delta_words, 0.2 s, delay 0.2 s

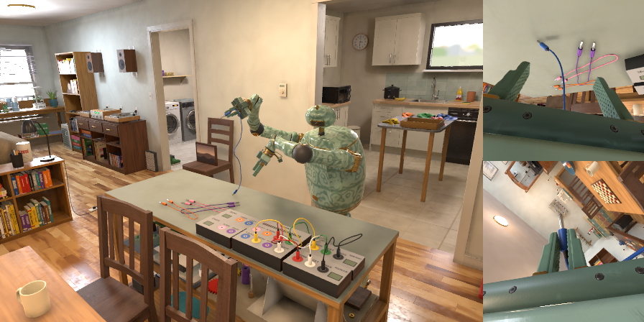R -77 247 1735, -71 21 -67, 50 82 -27, 13. L 60 582 1769, -58 82 1, -4 -1 -100, 93. Base. Camera 758, -1 28 96, 100 3 0

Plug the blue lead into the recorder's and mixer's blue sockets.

R up 31 tipnear 4 ccw 1 close 12 L right 26 down 6 away 21 ccw 1 B500500500
